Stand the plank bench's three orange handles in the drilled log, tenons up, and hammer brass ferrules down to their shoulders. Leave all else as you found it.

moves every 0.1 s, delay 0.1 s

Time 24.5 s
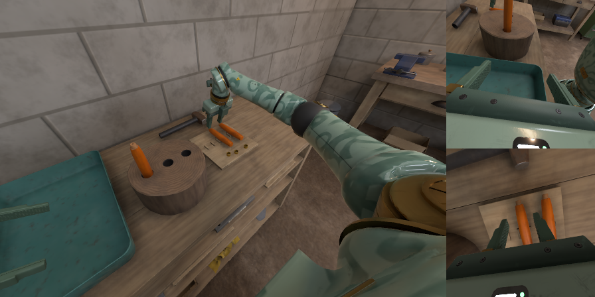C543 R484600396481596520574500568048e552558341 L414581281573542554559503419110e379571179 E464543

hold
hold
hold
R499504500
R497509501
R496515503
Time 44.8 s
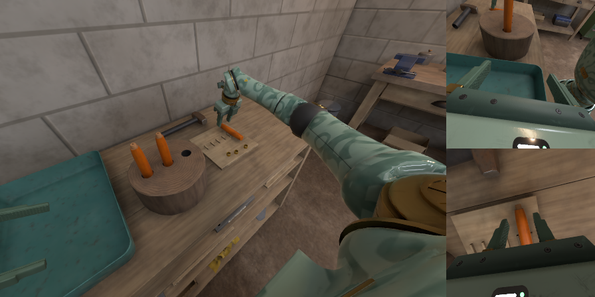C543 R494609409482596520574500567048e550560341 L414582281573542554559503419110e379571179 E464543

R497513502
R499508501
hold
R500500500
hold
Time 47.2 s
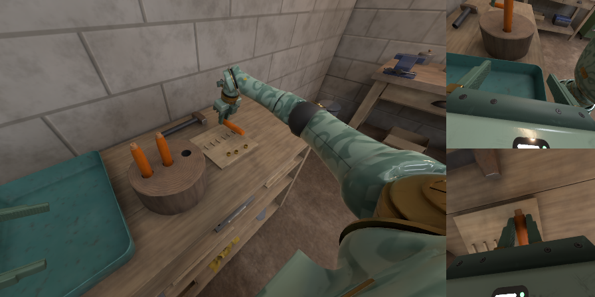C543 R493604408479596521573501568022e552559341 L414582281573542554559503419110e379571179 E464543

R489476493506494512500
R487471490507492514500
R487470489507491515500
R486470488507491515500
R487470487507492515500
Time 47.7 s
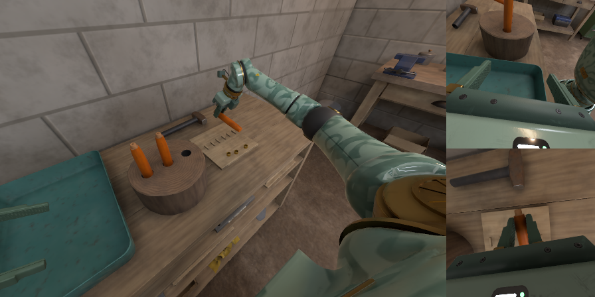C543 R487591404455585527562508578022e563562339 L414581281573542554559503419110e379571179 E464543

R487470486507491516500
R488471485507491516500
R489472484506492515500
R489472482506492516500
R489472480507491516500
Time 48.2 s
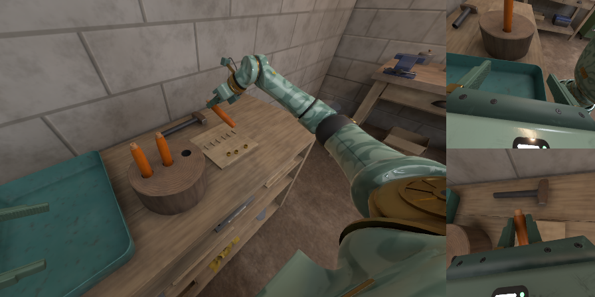C543 R481575396429565528547513587022e571566335 L414581281573542554559503419110e379571179 E464543

R490473479507491516500
R490474478506492516500e506517491
R490476477506492516500
R490478474506492516500
R491478472506492516500
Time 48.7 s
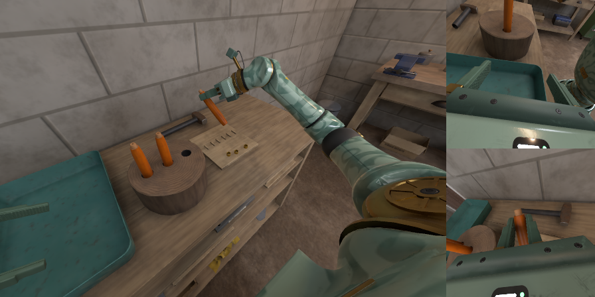C543 R476562385410538522529514595022e575575330 L414581281573542554559503419110e379571179 E464543

R491480470506492516500
R491482468506493517500
R491485466506493517500
R491487463506493517500
R490491460506494517500
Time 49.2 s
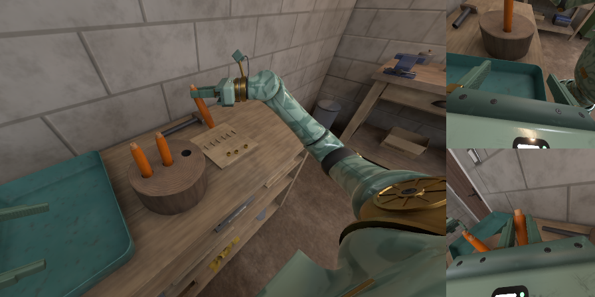C543 R471552368401507512513509599022e575588322 L414581281573542554559503419110e379571179 E464543

R489495457506495517500
R488500456505495517500e483538467
R489504457505496515500e481536464
R491504468504498511500e486526472
R494503479502499507500
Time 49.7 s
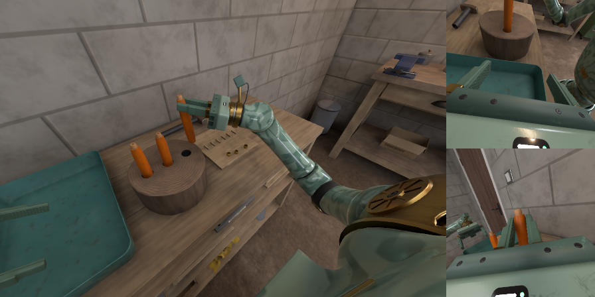C543 R466552346403477504504501600022e567605306 L414582281573542554559503419110e379571180 E464543

R497502490501499503500
R499501496
hold
hold
R501502500
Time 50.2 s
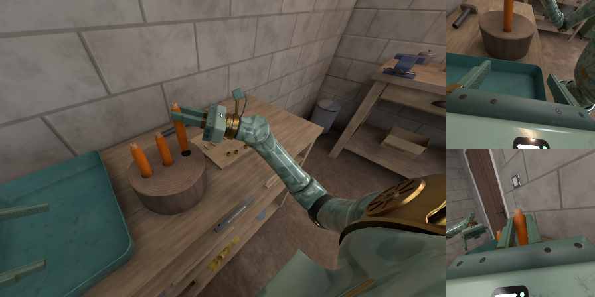C543 R465553342404473503503500600022e566607304 L414581281573542555559503419110e379571179 E464543

R501506500501500501500
R501512500
R501517500
R501520500
R501521500
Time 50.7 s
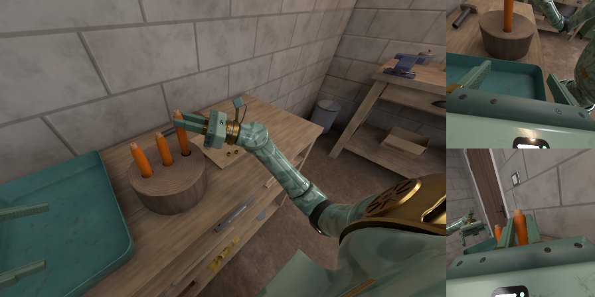C543 R465560343404472503503499600022e566610299 L414581281573542554559503419110e379571179 E464543

R501519500
R500516499
R500511499
R500506499
hold
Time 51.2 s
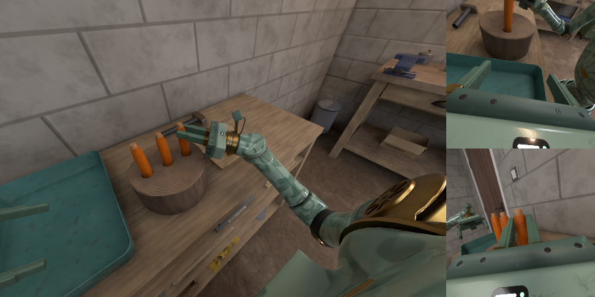C543 R465568342404472503503499600022e566612295 L414581281573542554559503419110e379571179 E464543

hold
R500500500500500500506
hold
R501501500500500500514
R501500500
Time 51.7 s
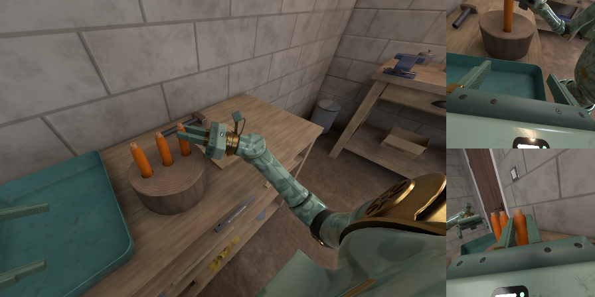C543 R465568343404472503503499600036e566612295 L414581281573542554559503419110e379571179 E464543

R502498500500500500508
R508496499
R515495499500500499500
R522495502499499497500
R526497507498499494500
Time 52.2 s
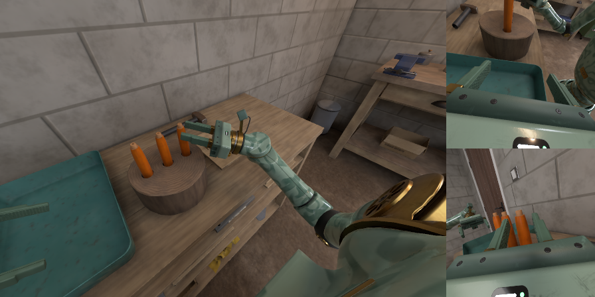C543 R471567343403474503503500600044e571610295 L414581281573542555559503419110e379571179 E464543

R525502512497500489500
R522508517496500486500
R518512520495501484500
R515513521495502483493e522473520
R512513520495502482500
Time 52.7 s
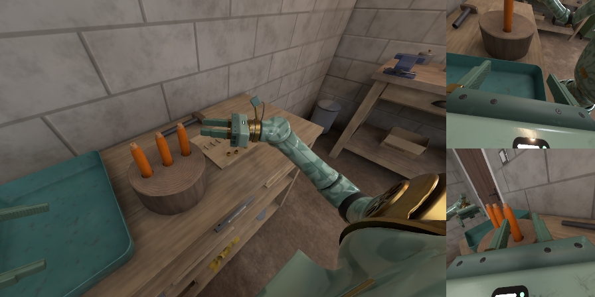C543 R482571352400500505505507600037e586598304 L414581281573542555559503419110e379571179 E464543

R512513520496502482488
R511513520496503482500
R511514519496504482500
R511514518497504482500
R512514517497504482500
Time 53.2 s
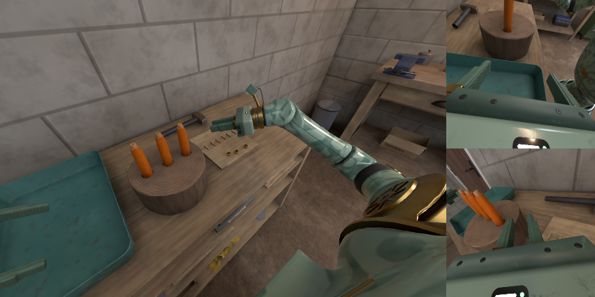C543 R487578363406533509513511598025e593582315 L414581281573542555559503419110e379571179 E464543

R513515515497505482500
R514515513497506483500
R516516512497506483500
R517516512496506483500
R519516510496506483500
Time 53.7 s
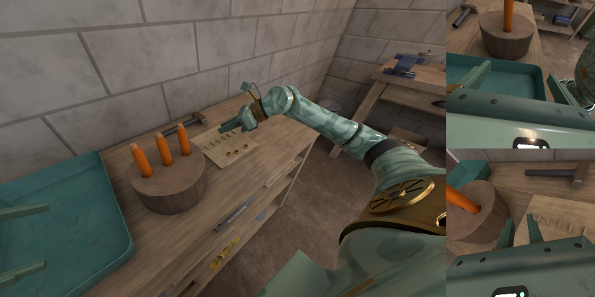C543 R495587370422561514526511596025e595569321 L414581281573542555559503419110e379571179 E464543

R521517509497506482500
R523518507497506482500
R524518505497506483500
R527518504496507483500
R529518503496507484500
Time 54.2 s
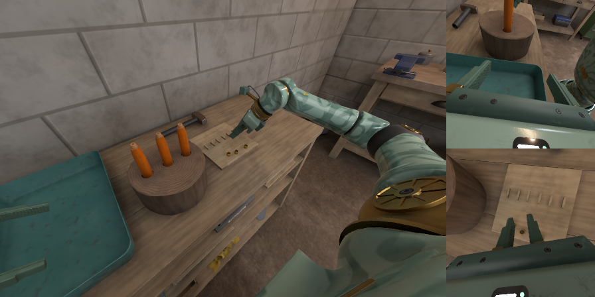C543 R507597374448584517540507591025e595562324 L414581281573542555559503419110e379571179 E464543

R529518501497507484500
R528517500497506485500
R521512499498505489500
R514507499498503493500
R507503499
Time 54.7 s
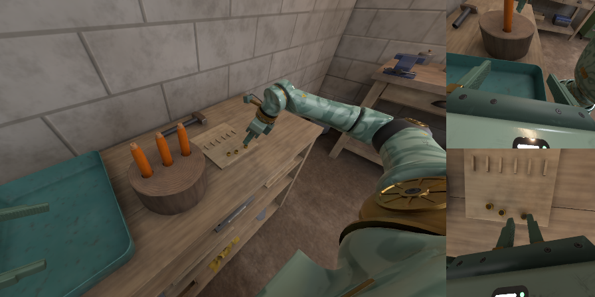C543 R519605374469594517550501587025e596559324 L414581281573542554559503419110e379571179 E464543

hold
hold
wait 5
R498502501
R497505502501501499500
R496510503
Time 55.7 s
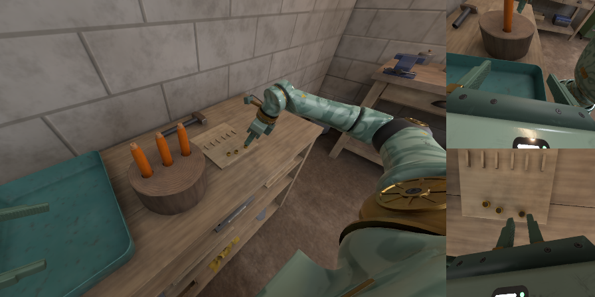C543 R519606375470594517550500587025e595560324 L414581281573542555559503419110e379571180 E464543

R495513504
R497513504
R498511502
R500507500
R500504500
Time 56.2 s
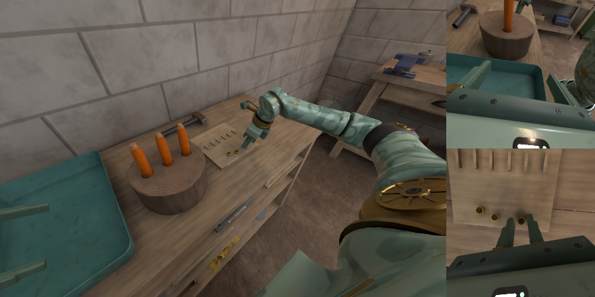C543 R518612376471594517551500586025e593564325 L414581281573542554559503419110e379571179 E464543

R500502500
hold
hold
R500499499500500500476
hold
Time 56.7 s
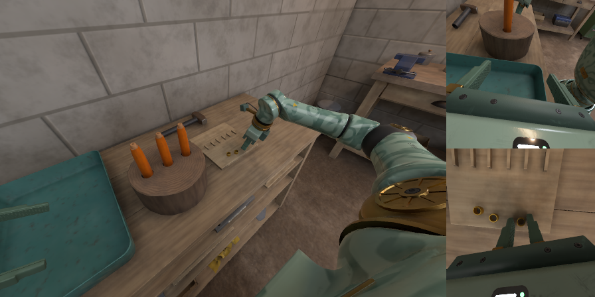C543 R518613376471594518551500586025e593564325 L414581281573542554559503419110e379571179 E464543

hold
hold
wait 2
R500495500
R499490499500500501500
R494480495500499501500
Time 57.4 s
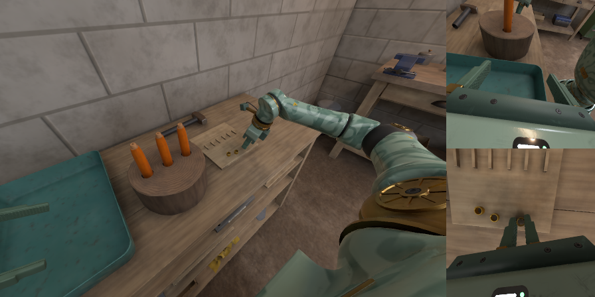C543 R517611376471594518551500586016e593563325 L414581281573542554559503419110e379571179 E464543

R488472489500498502500
R481466483501496503500
R475463479501495503500
R472461476500495503500
R471462475500495504500 L500500500
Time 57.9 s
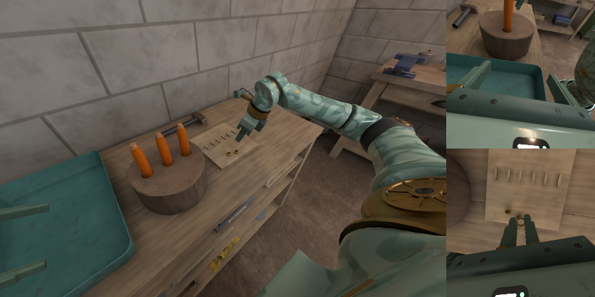C543 R507593367465592516545501589016e590561328 L414581281573542554559503419110e379571179 E464543

R471462475500494504500
R470461475500494503500
R470462475500494503500
R470464474500495503500
R470464473501495502500
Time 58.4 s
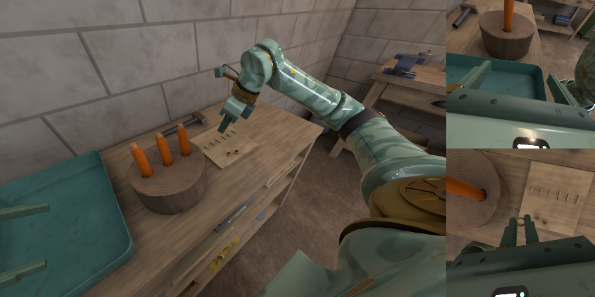C543 R491573353459590513535503593016e577558336 L414582281573542554559503419110e379571180 E464543

R469465474501494502500
R468467473500494501500
R467469472500494501500
R464473471500495500500
R463479471500495499500e452484506
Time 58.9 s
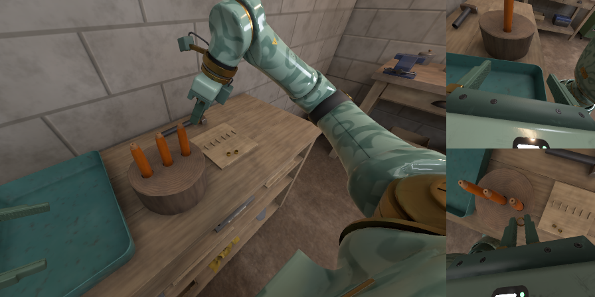C543 R471555336457590509525502597016e556549342 L414582281573542554559503419110e379571180 E464543

R461487471500495497500e451486503
R460496472500495496500
R460506475500496495500e457486496
R464513479500497495500e465492495
R474514485500498497500
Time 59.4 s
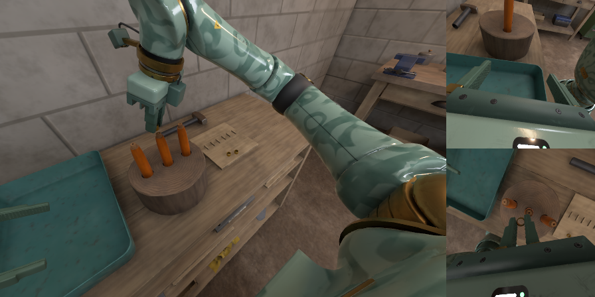C543 R453555324464593506518500598016e532541342 L414582281573542555559504419110e379571180 E464543

R484511492500499498500
R494506497
hold
hold
hold
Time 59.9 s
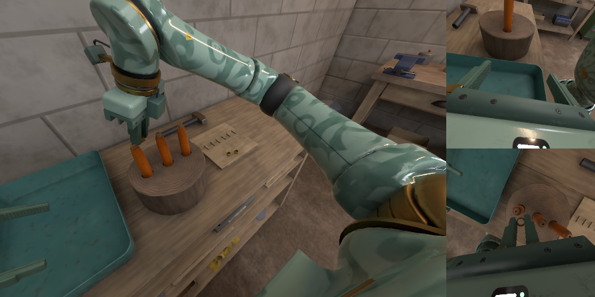C543 R448558322466594506517500599016e527542340 L414581281573542554559503419110e379571180 E464543

hold
hold
hold
R501499500
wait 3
R498500499
R495501499
R491502498
R489503497
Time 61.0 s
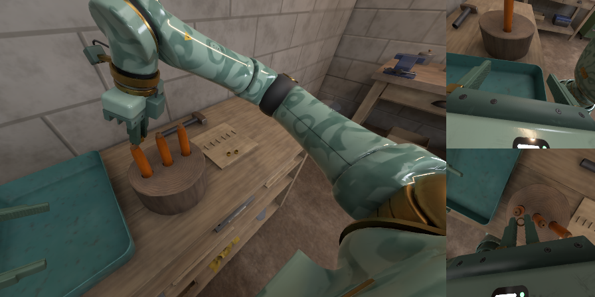C543 R447559322466594506517500599016e526542340 L414581281573542554559503419110e379571180 E464543

R490502498
R493502499
R497502499
R500503499
R501505500
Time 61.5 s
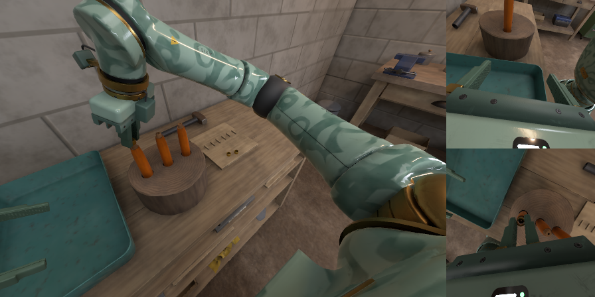C543 R443560321466594506517500599016e523543339 L414581281573542554559503419110e379571180 E464543

R500506500
R500506500
R501507499
hold
hold
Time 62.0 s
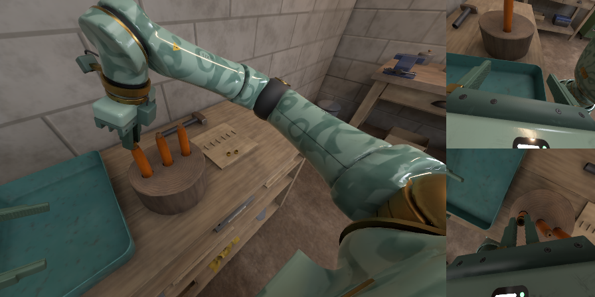C543 R443562321465593507517499599016e523544340 L414582281573542555559504419110e379571180 E464543

R500507500
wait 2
R501506500
R501504499
R501502499
R501500499499500499510
R501498500499500499505
R501495500500500500500
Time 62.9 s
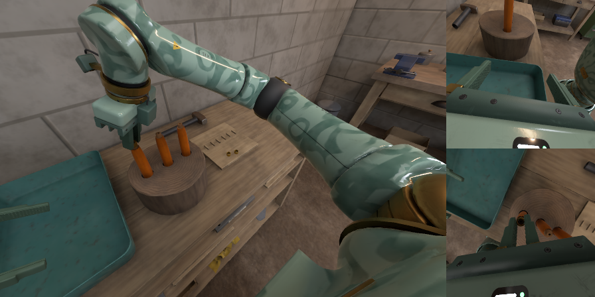C543 R443561321466594506517500599026e524543339 L414581281573542554559503419110e379571180 E464543

R505488501500500501504
R511482504500500502500
R523480510500499505500
R535482516499499507500e538506508
R544488521499499507500e547513507
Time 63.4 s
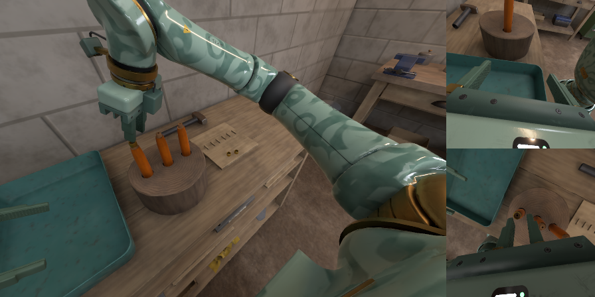C543 R450554324461592505516501599025e534542342 L414582281573542555559503419110e379571180 E464543

R546496524499499507500
R545506526499499505500
R543515528499499503500
R540524527
R536530526500500499500
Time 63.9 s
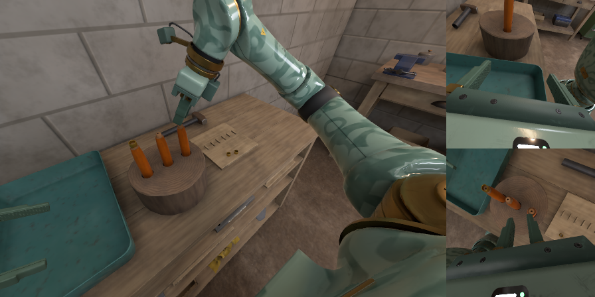C543 R473556338452587503514505599025e562552341 L414582281573542555559503419110e379571180 E464543

R533536525500500497500
R530540524500500496500
R528543524500501496500
R526544523500501495500e523513488
R525545521501500494500
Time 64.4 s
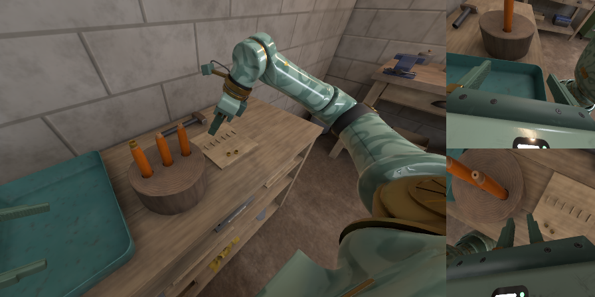C543 R490578352456590503515504599025e579559334 L414582281573542555559503419110e379571180 E464543

R524546520501500494500
R523545519501501494500
R521541518501501495500
R516531513501501496500
R510520508500501497500
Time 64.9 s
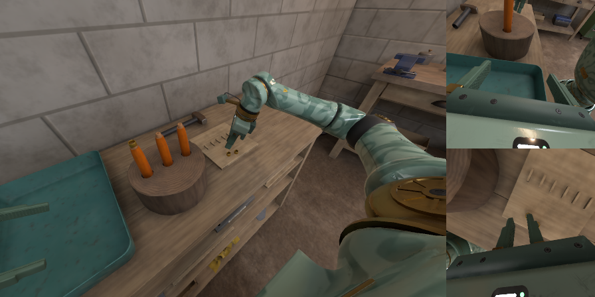C543 R501601363466594504516501599025e586562330 L414581281573542555559504419110e379571179 E464543

R505509503
hold
hold
R500499500
hold
R498502500
